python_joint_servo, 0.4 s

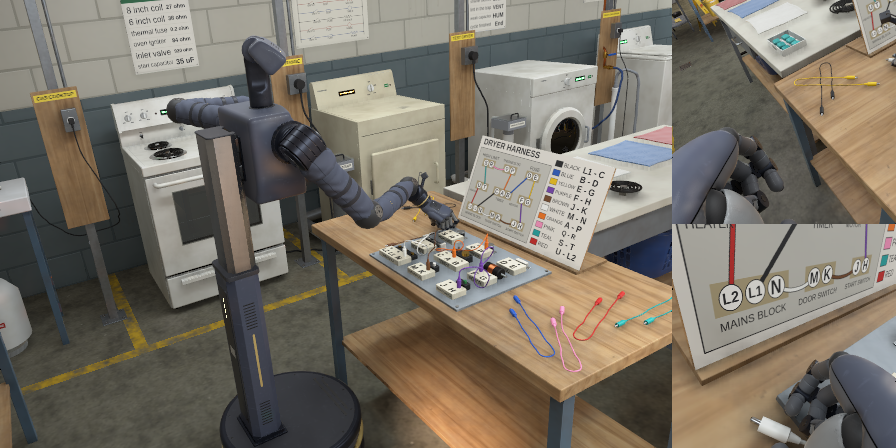R joints 35 -1 -36 61 -19 -75 102, 665 -100 -4, 29 18 -94, 51 -86 0, 13, tips 17 27 106, 17 67 108, 7 43 74, -10 40 66, -21 39 59. L joints 80 121 -84 123 119 -51 -12, 320 433 271, -6 -33 -94, -99 17 0, 13, tips 17 -27 106, 18 -67 108, 6 -44 74, -10 -40 66, -21 -39 60. Torso joints 816. Base. Camera -594 -1679 865, 42 82 -38, 87 -49 -8
right.servo_j([0.615, -0.016, -0.624, 1.063, -0.339, -1.316, 1.785])
right.gripper.move(0.013)
right.move_thumb(0.017, 0.027, 0.106)
right.move_index(0.017, 0.067, 0.108)
right.move_middle(0.007, 0.043, 0.074)
right.move_ring(-0.010, 0.040, 0.066)
right.move_little(-0.021, 0.039, 0.059)
left.servo_j([1.389, 2.109, -1.466, 2.140, 2.085, -0.892, -0.204])
left.gripper.move(0.013)
left.move_thumb(0.017, -0.027, 0.106)
left.move_index(0.018, -0.067, 0.108)
left.move_middle(0.006, -0.044, 0.074)
left.move_ring(-0.010, -0.040, 0.066)
left.move_little(-0.021, -0.039, 0.060)
torso.move(0.816)
base.move(0.000, 0.000, 0.000)

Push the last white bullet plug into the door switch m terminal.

right.servo_j([0.614, -0.015, -0.624, 1.061, -0.339, -1.312, 1.787])
right.gripper.move(0.006)
right.move_thumb(0.018, 0.032, 0.106)
right.move_index(0.018, 0.062, 0.108)
right.move_middle(0.007, 0.044, 0.073)
right.move_little(-0.022, 0.039, 0.059)
left.move_ring(-0.010, -0.040, 0.065)
left.move_little(-0.021, -0.039, 0.059)
